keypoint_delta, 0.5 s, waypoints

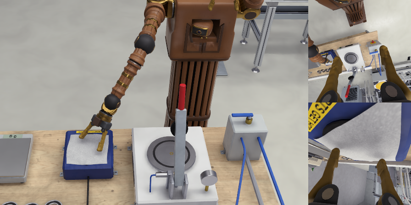R -208 1444 1379, -43 74 -51, 77 1 -64, 100. L 347 913 1700, 0 100 0, 100 0 8, 100. Camera 2467, 3 65 76, 100 -5 0

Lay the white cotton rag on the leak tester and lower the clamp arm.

R503514499501499500501499500 L500500500500500500500500500
